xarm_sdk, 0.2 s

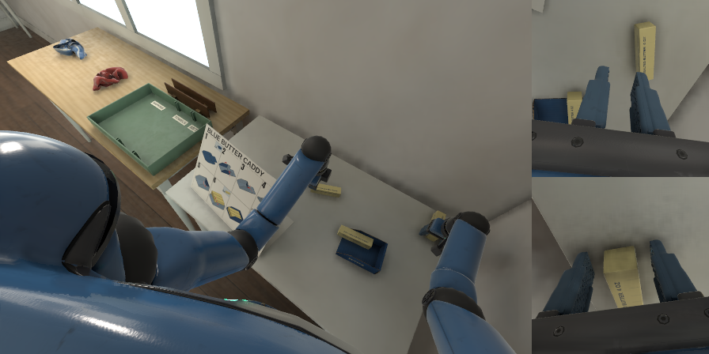R 643 -388 22, 25 -5 -97, 19 98 0, 60. L 577 70 180, 25 -7 -97, 96 -8 25, 25. Base. Camera 96 31 861, 52 24 -82, 43 -90 0
right.set_servo_cartesian([643.1, -388.2, 21.7, -179.9, 14.9, 169.1])
right.set_gripper_position(538)
left.set_servo_cartesian([576.9, 70.4, 180.4, 165.2, 2.8, 84.3])
left.set_gripper_position(229)
base.move(0.0, 0.0, 0.0)

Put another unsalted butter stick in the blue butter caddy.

right.set_servo_cartesian([642.9, -387.8, 21.5, -179.9, 14.9, 169.1])
right.set_gripper_position(194)
left.set_servo_cartesian([576.8, 70.4, 180.5, 165.2, 2.8, 84.3])
base.move(0.1, 0.0, 0.0)
